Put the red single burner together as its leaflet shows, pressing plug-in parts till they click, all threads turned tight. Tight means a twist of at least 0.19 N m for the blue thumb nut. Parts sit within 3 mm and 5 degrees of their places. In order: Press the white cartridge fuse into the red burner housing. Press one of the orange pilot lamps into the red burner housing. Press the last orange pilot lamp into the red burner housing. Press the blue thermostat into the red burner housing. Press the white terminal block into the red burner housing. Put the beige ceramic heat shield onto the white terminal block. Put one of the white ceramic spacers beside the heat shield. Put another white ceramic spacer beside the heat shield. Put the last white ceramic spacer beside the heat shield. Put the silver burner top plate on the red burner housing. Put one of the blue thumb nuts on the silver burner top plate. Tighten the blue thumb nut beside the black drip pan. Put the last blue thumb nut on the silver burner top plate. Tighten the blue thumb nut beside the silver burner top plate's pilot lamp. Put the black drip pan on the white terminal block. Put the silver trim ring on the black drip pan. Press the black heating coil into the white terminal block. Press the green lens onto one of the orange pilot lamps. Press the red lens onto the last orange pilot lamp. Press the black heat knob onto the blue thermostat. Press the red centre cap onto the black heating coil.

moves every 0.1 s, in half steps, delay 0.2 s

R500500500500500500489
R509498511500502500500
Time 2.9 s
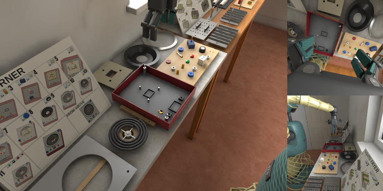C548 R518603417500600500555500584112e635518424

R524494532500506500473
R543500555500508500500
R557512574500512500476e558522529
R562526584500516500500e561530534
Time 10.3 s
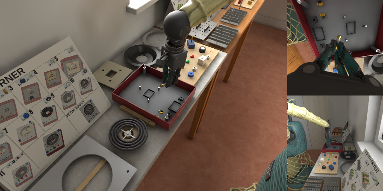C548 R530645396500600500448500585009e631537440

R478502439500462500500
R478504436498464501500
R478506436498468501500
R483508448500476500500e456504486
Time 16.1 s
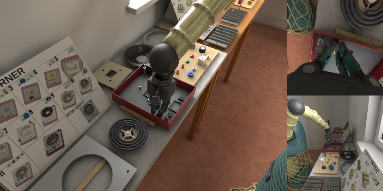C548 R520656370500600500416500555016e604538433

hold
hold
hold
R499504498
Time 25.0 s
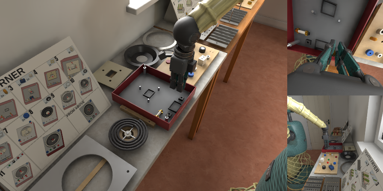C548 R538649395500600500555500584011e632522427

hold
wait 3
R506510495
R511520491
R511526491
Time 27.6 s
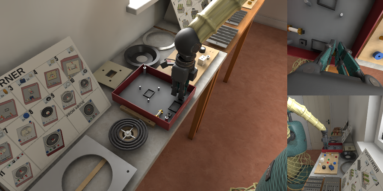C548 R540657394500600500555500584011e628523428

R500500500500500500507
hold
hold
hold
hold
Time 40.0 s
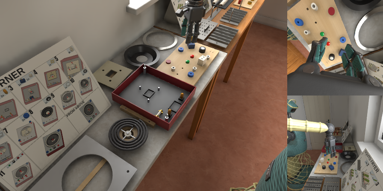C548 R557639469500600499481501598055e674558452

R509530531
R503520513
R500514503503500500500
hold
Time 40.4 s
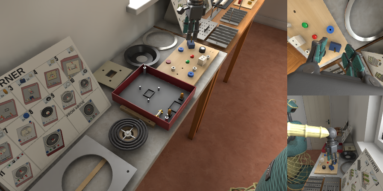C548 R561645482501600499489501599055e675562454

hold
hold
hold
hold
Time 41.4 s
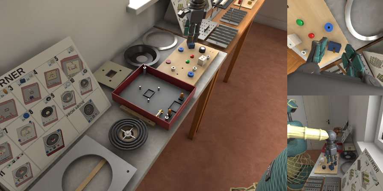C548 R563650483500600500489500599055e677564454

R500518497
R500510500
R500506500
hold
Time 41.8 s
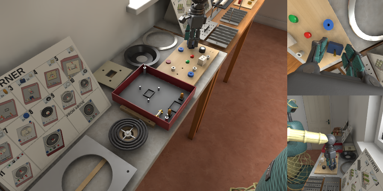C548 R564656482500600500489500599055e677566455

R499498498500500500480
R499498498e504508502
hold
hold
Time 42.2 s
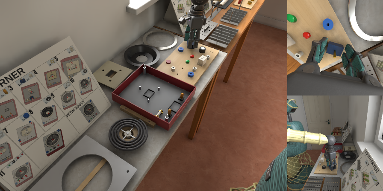C548 R564656483500600500489500599053e677566455

hold
hold
R497476492500502500490
R494450482500506500500
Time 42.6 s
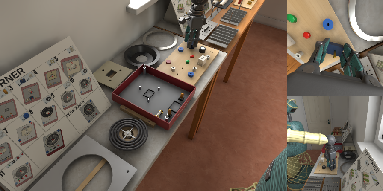C548 R564656483500600500489500599043e677567456

R486440455501510502500
R478448426500514500500e495466486
R471466406499516498500e483464488
R469480400499518498500e475462487
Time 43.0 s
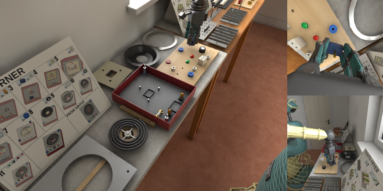C548 R562647476499600501495499600043e678563454

R469494398500520500500e469462486
R469498398500522500500e465462487
R468500396498522501500e459460486
R468500396497522500500e454458483
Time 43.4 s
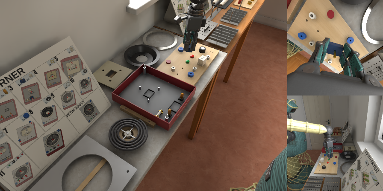C548 R555644453500600501511499599043e671552450

R469500395497524500500e449456479
R468500396498524501500e445454477
R468498396498522501500e442454474
R469500398498522501500e440454471
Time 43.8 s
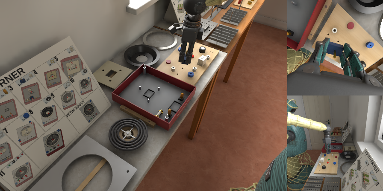C548 R549644433500600501526499597043e663545447

R469500398500522500500e434456467
R468500396498522501500e430456465
R466502397498520501500e428458462
R468502399498518501500e427460458
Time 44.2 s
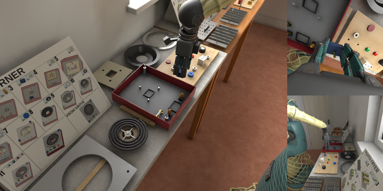C548 R542644409500600501543499590043e645532438

R470504405498516501500e429466456
R474508414497514500500e434472460
R481510436497508500500e448482472
R487512460498504501500e465492484
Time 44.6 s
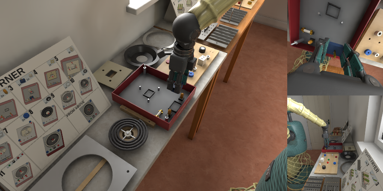C548 R536644391500600501553499585043e633525430

R491510479
R497508490
R499504496
hold
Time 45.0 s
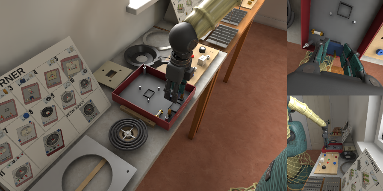C548 R534647383500600500555500583043e625522426

hold
R500500500
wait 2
R508512494
R515524491
R512534493
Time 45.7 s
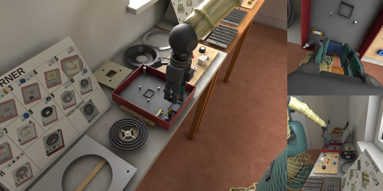C548 R534647383500600500555500583043e624522426

R503536498e479512506
R500534500
R500526500
R502518499
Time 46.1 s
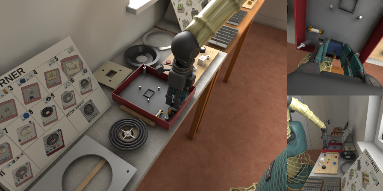C548 R536654382500600500555500583043e621523426

R500516500
R500518500
R500522500
R498522501
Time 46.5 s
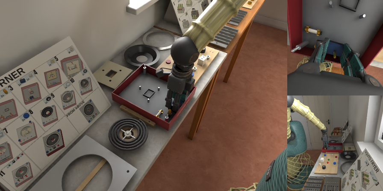C548 R536657382500600500555500583043e619524426

R498526501
hold
R498524501
R498514501
R500502500
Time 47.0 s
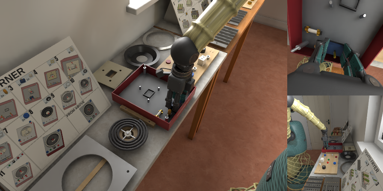C548 R536657382500600500555500583043e619524426

R500500500e501502502
hold
hold
R498500501502500499510
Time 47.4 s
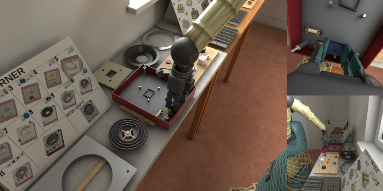C548 R536657382500600500555500583043e619524426

R498500501500500500505
hold
hold
hold
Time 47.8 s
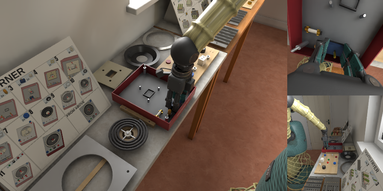C548 R536657382500600500555500583043e619524426

hold
hold
hold
R500474497
R502446499500498500500
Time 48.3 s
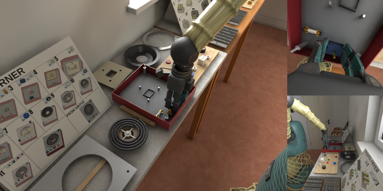C548 R536657382500600500555500583048e619524426

R507426510500488500500e557494509
R514426525500478500497e571506524
R522440541500470500500e576518533
R529460551500466497496e570528539
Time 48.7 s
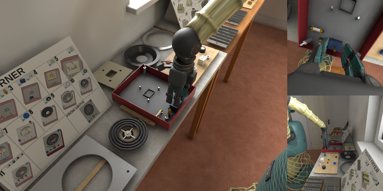C548 R537648382500600500552500585048e627522426

R530476555500464497500e567536542
R531486557502464499500e562538538
R530494555500464500500e558540536
R529496554500464500497e556540533
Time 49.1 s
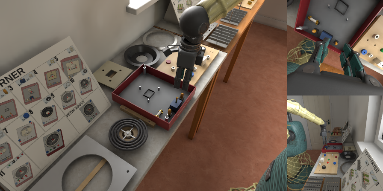C548 R542638392500600500530500595044e643528435

R529500554502464499500e552542531
R529500551502464499500e549542528
R528500549502464499500e550542525
R528500549502464499500
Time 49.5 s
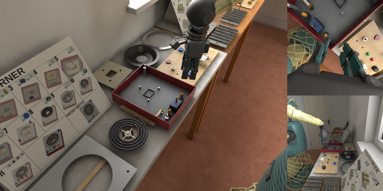C548 R548637404500600500504500600041e655537442

R529500551502464499500
R527500552500466500497
R527500552500466500500
R529500551502464499496e546546517
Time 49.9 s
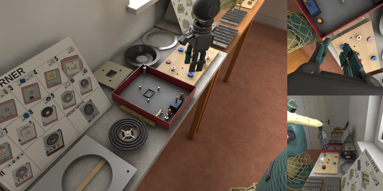C548 R555637415500600500477500597041e666546447

R529500551502464499500e546548517
R529502554500464500500
R531504557500464500500
R532508558502466499500
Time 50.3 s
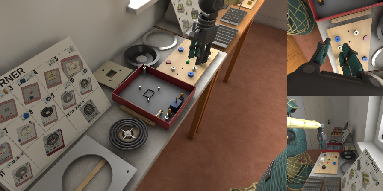C548 R562637428500600500449500586037e680559452

R532516558502466499500
R531524554502468499500e539556511
R523528540503478500500
R511528521502488499500
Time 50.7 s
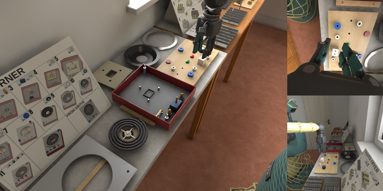C548 R568639439500600499431500572037e687567453

R502520506
R499512498
R500506497
hold
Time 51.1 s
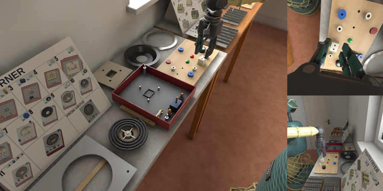C548 R571645445501600500423501564037e690574455

hold
hold
hold
hold
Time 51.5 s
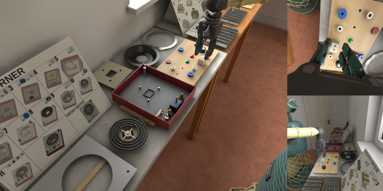C548 R571646445501600500423500564037e690574455

hold
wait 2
R505512506
R510526513
R509534511
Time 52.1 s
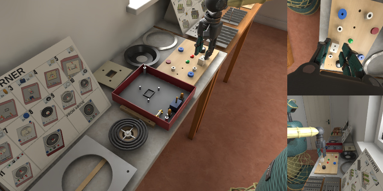C548 R571646445501600500423500564037e690574455

R504532505
R500524500501502502500
R500514497
R502508499
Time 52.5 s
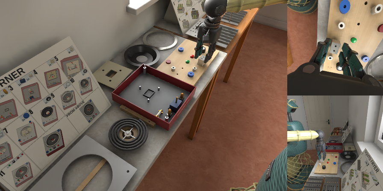C548 R573652447501600500423500564037e692577455

R500504500
hold
R499500498500498500480
hold
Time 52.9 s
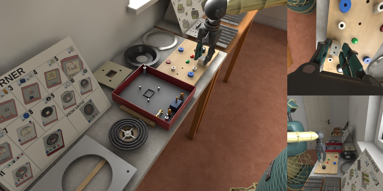C548 R573654447500600500424500565037e692578455

hold
hold
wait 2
R494474495
R486450488
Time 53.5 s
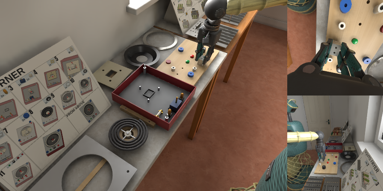C548 R573654447500600500423500564026e692578455

R463440468500498500500e461450495
R438450449e431432495
R422468439499496498500e410422494
R418482432500496500500e403428492
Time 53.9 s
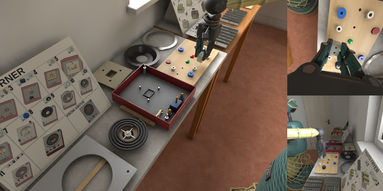C548 R569646444500600500423499564026e688572455

R416492431498496501500e399438490
R416498431498496501500e397448488
R415500432498494501500e396454487
R416500431e397460484
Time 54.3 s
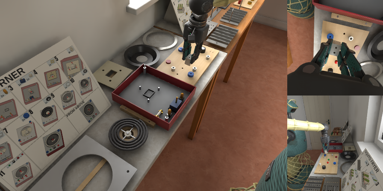C548 R552642431501600501421500562026e667556453

R415500432500496503500e397464478
R415500432500496503500e398470475
R418502432498496501500e398476472
R418502432498496501500e400480471
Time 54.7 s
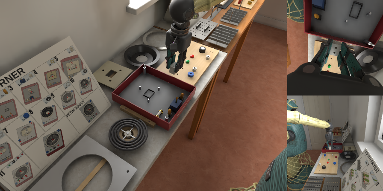C548 R534642416501600500419500559026e644547449

R421510437500496503500e405488472
R429516444500496503500e414494473
R451520462e438502482
R473520478e463506491
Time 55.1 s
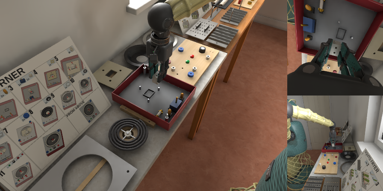C548 R517643402501600500417500556026e622542442

R488518491
R495512496500500500500
hold
hold
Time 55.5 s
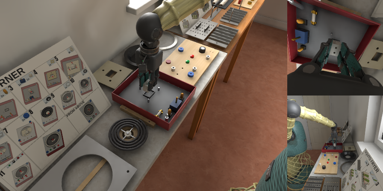C548 R510647396500600500417500555026e612543439

hold
hold
R500500500
hold
hold
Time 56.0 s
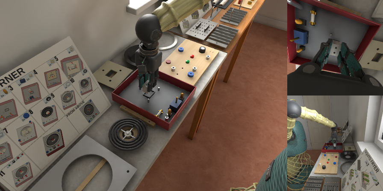C548 R509648396500600500417500555026e612543439

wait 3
R504510505
R507520510
R507528510
R505528506
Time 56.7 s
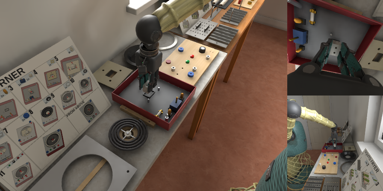C548 R510649397500600500417500555026e612543440

R502524503
R500518500
R502514499e496510505
R500514500
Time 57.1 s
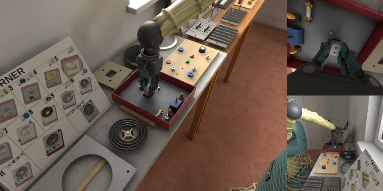C548 R511655398500600500417500555026e611545441

R500516500
R500520500
R500524500
R497524500
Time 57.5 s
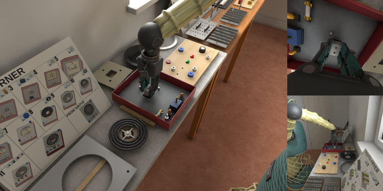C548 R511655398500600500417500555026e611546441

hold
R499522498
R500512500
R500502500
R499498498
